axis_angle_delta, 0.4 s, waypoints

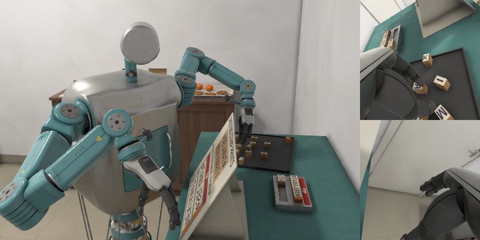R 468 -238 176, 0 0 -100, 100 0 0, 96, tips 15 -12 123, 21 106 124, 4 106 125. L 195 474 69, -11 -15 -98, -79 61 0, 17, tips 15 -24 124, 16 -70 125, 6 -44 74. Base. Camera 1032 -710 650, -68 66 -32, 71 71 -3

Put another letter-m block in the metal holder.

right position: 0.0 0.0 0.0
left position: -3.4 1.8 -0.9; rotation: -0.10 0.05 0.99 13.2; gripper: 1.7; thumb: 0.0 0.0 0.0; index: 0.0 0.1 0.0; middle: 0.0 0.0 0.0
base: 0.0 0.0 0.0
